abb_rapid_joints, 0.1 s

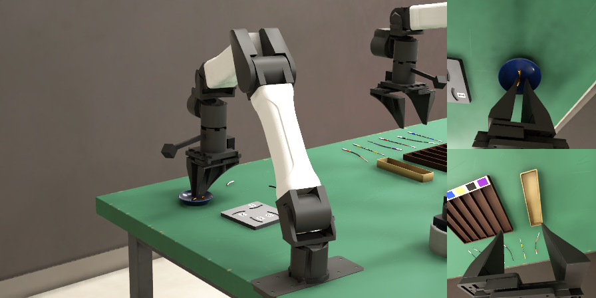R joints 1 24 75 80 90 1, 397 -294 121, 0 0 -100, 1 100 0, 75. L joints 10 37 79 63 90 -74, 481 270 18, 3 0 -100, 99 11 3, 14. Camera -832 1048 550, 81 -52 -27, -54 -84 1
T_ROB_R: MoveAbsJ [0.8,24.2,75.1,80.5,89.9,1.5], vmax, fine, tool0;
T_ROB_R: g_MoveTo 75.0;
T_ROB_L: MoveAbsJ [10.0,37.3,78.6,62.6,90.5,-73.6], vmax, fine, tool0;
T_ROB_L: g_MoveTo 13.8;

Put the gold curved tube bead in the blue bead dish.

T_ROB_L: MoveAbsJ [10.0,37.3,77.9,63.9,90.5,-73.6], vmax, fine, tool0;
T_ROB_L: g_MoveTo 29.6;
